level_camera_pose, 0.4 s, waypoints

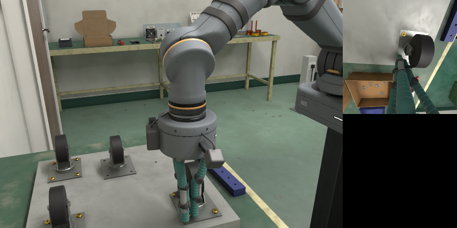R 23 382 474, 0 100 0, 39 0 92, 11. Base. Camera 1215, -1 36 93, 100 2 0
R506595369500600500539500592011 B500500500

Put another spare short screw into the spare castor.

R506596369500600500539500592000
